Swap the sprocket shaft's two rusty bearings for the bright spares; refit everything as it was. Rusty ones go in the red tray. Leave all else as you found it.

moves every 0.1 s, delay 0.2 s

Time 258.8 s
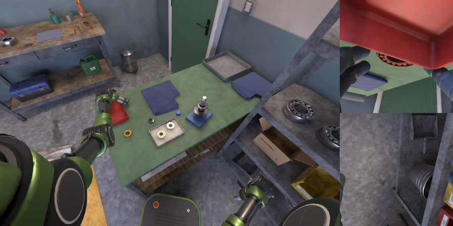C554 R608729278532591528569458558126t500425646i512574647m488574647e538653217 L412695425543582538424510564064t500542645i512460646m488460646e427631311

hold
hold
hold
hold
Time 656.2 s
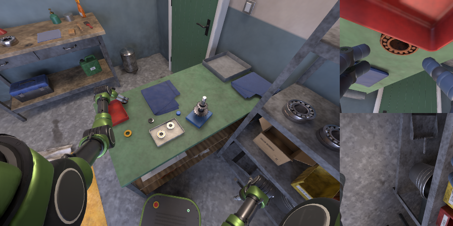C554 R608729278532591528569458558126t500425646i512574647m488574647e538653218 L412694425543582538424511564064t500542646i512460646m488460646e427631311

hold
hold
hold
Lt500500499
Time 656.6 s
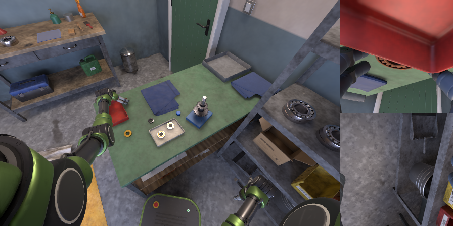C554 R608729278532591528569458558126t500425646i512574647m488574647e538653217 L412699425543582538424511564064t500542646i512460646m488460646e427630312

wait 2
L500493499
L501486499
L501481498
L501481498
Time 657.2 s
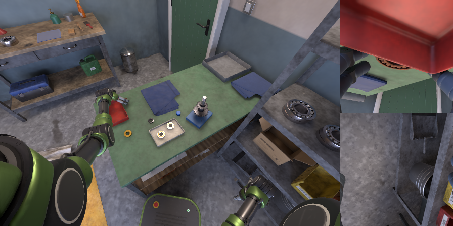C554 R608729278532591528569458558126t500425646i512574647m488574647e538653217 L412697425543582538424511564064t500542645i512460646m488460646e427630312

L501486498
hold
hold
hold
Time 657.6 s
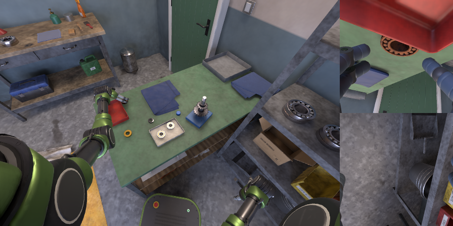C554 R608729278532591528569458558126t500425646i512574647m488574647e538653218 L412693424543582538424511564064t500542645i512460646m488460646e428631310

hold
L500506500
L500514500
L500518500
L500516499
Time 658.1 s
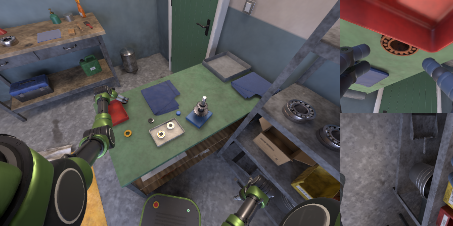C554 R608729278532591528569458558126t500425646i512574647m488574647e538653218 L412694425543582538424511564064t500542645i512460646m488460646e427631311

L501510498
hold
hold
hold
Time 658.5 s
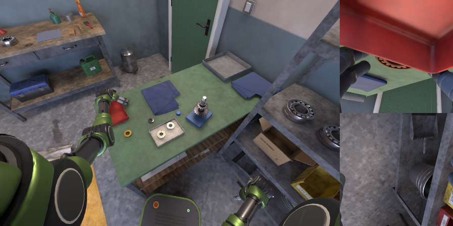C554 R608729278532591528569458558126t500425646i512574647m488574647e538653217 L412699425543582538424511564064t500542645i512460646m488460646e427630312

L500492499
L500486500
L500481499
L501481498
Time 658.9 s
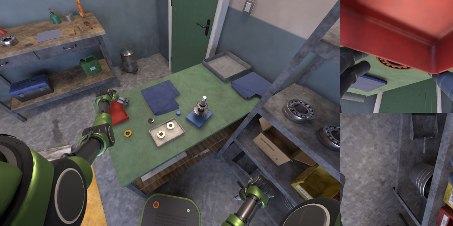C554 R608729278532591528569458558126t500425646i512574647m488574647e538653217 L412697425543582538424511564064t500542645i512460646m488460646e427630312

L501486498
hold
hold
hold
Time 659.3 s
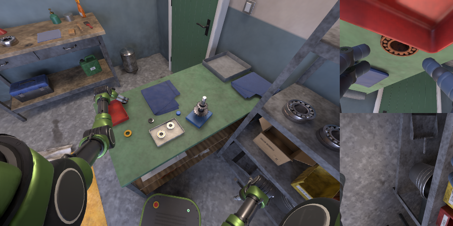C554 R608729278532591528569458558126t500425646i512574647m488574647e538653218 L412693425543582538424511564064t500542645i512460646m488460646e427631311

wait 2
L500507499
L500514499
L500518499
L500515499
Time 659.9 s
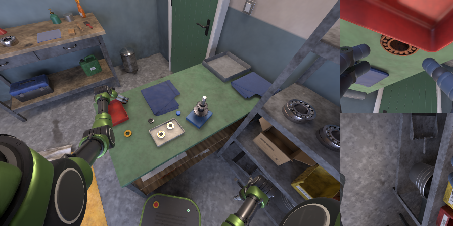C554 R608729278532591528569458558126t500425646i512574647m488574647e538653218 L412695425543582538424511564064t500542645i512460646m488460646e427631311

L500510499
hold
hold
hold
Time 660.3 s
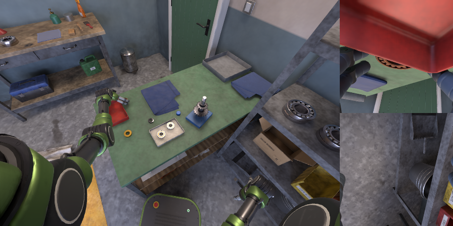C554 R608729278532591528569458558126t500425646i512574647m488574647e538653218 L412699425543582538424511564064t500541645i512460646m488460646e427629312

Lt500500501
hold
L501495499
L501489499
L501483499
L501481499
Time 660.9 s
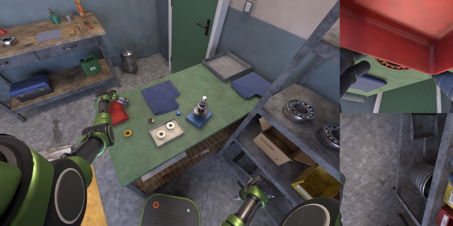C554 R608729278532591528569458558126t500425646i512574647m488574647e538653218 L412698425543582538424511564064t500541646i512460646m488460646e427630312

L501484498
L501489498
hold
L500497499
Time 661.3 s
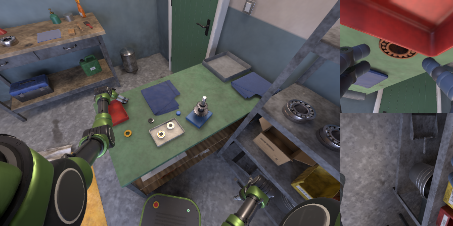C554 R608729278532591528569458558126t500425646i512574647m488574647e538653218 L412693425543582538424511564064t500542646i512460646m488460646e427631311

hold
hold
L500507499
L500514499
L500518499
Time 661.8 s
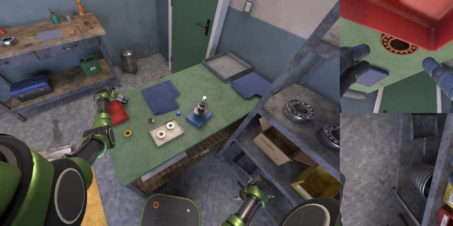C554 R608729278532591528569458558126t500425646i512574647m488574647e538653218 L412693425543582538424511564064t500542646i512460646m488460646e427631311

L500515499
L500510498
hold
hold
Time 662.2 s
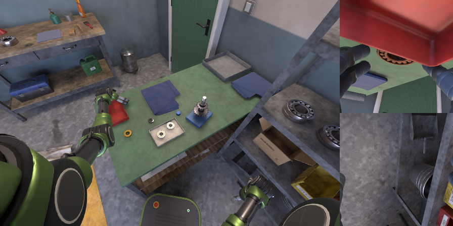C554 R608729278532591528569458558126t500425646i512574647m488574647e538653217 L412698425543582538424511564064t500542646i512460646m488460646e427630312

L501500499
Lt500500499
hold
hold
L500492499
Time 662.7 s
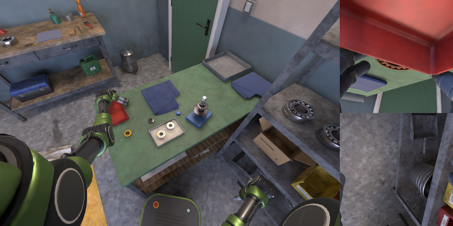C554 R608729278532591528569458558126t500425646i512574647m488574647e538653218 L412699425543582538424510564064t500541645i512460646m488460646e427630312

L500486499
L500480499
L501481498
L501486498
hold
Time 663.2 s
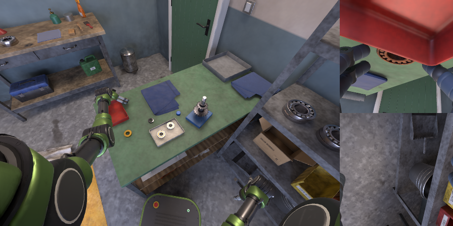C554 R608729278532591528569458558126t500425646i512574647m488574647e538653218 L412694424543582538424511564064t500541645i512460646m488460646e427631311

hold
hold
L501506500
L502513500
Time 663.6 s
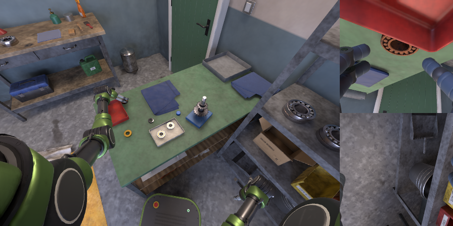C554 R608729278532591528569458558126t500425646i512574647m488574647e538653218 L412693424543582538424511564064t500541645i512460646m488460646e427631310

L502517500
L501515500
L501510499
hold
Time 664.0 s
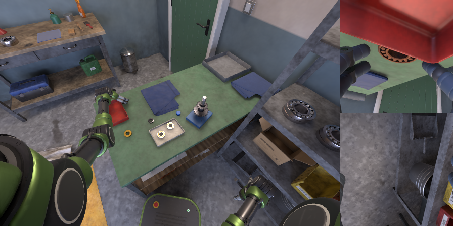C554 R608729278532591528569458558126t500425646i512574647m488574647e538653218 L413697425543582538424511564064t500541645i512460646m488460646e427630312

hold
L500499499
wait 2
L500492499
L500486499
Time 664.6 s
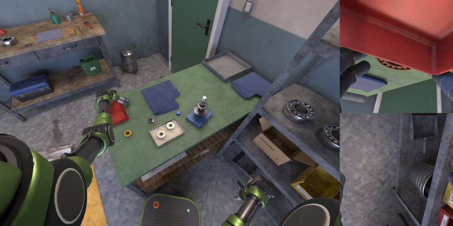C554 R608729278532591528569458558126t500425646i512574647m488574647e538653218 L413699425543582538424511564064t500541645i512460646m488460646e427629313

L501481499
L501481498
L501486498
hold
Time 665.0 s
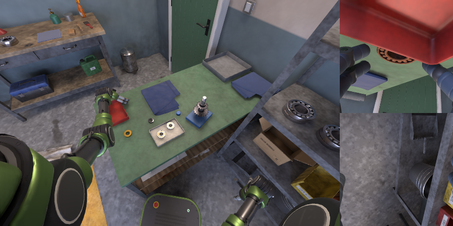C554 R608729278532591528569458558126t500425646i512574647m488574647e538653218 L413694425543582538424511564064t500541645i512460646m488460646e427631311

hold
hold
hold
L500506499
L499514499
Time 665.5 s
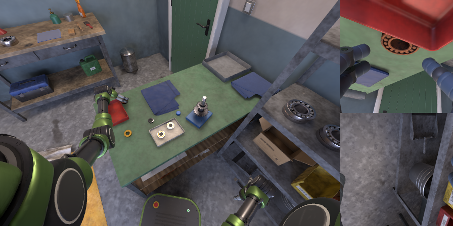C554 R608729278532591528569458558126t500425646i512574647m488574647e538653218 L413693425543582538424511564064t500541645i512460646m488460646e428631311

L499518498
L500516498
L500510498
hold
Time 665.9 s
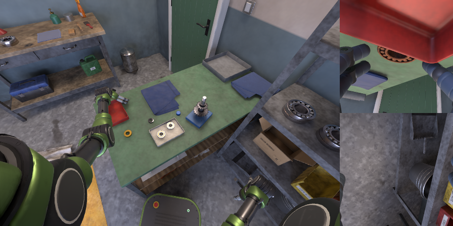C554 R608729278532591528569458558126t500425646i512574647m488574647e538653218 L412698425543582538424511564064t500541645i512460646m488460646e427630312

hold
hold
L501492499
L501486499
L501481499
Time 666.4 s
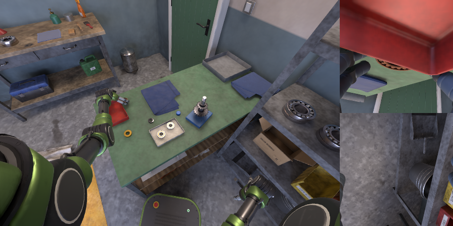C554 R608729278532591528569458558126t500425646i512574647m488574647e538653218 L412699425543582538424511564064t500541645i512460646m488460646e427630312

L501482498
L501486499
hold
hold
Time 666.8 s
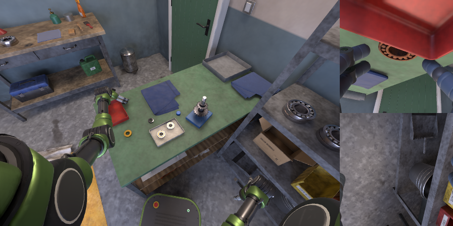C554 R608729278532591528569458558126t500425646i512574647m488574647e538653218 L412694425543582538424510564064t500541645i512460646m488460646e427631311

hold
hold
L500507499
L501514499
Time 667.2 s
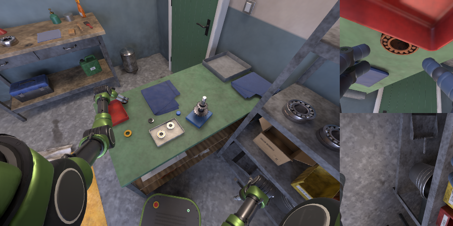C554 R608729278532591528569458558126t500425646i512574647m488574647e538653218 L412693425543582538424511564064t500541645i512460646m488460646e427631311

L501518499
L501515499
L501510499
hold
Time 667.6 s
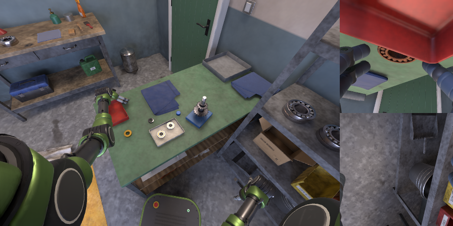C554 R608729278532591528569458558126t500425646i512574647m488574647e538653218 L413698425543582538424511564064t500541645i512460646m488460646e427630312

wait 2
Lt500500501
L500499499
L500495499
L500489499
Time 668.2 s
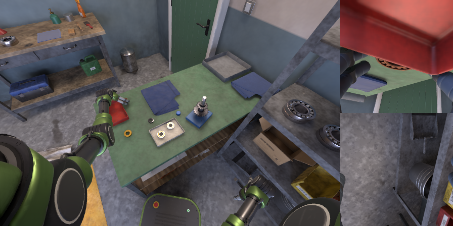C554 R608729278532591528569458558126t500425646i512574647m488574647e538653218 L412699425543582538424510564064t500541646i512460646m488460646e427629313

L500483499
L500481499
L501484498
L501489498
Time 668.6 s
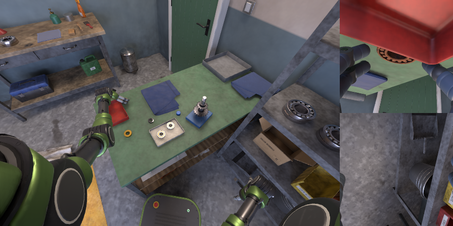C554 R608729278532591528569458558126t500425646i512574647m488574647e538653218 L412694425543582538424511564064t500541646i512460646m488460646e427630311

hold
hold
hold
L500507500
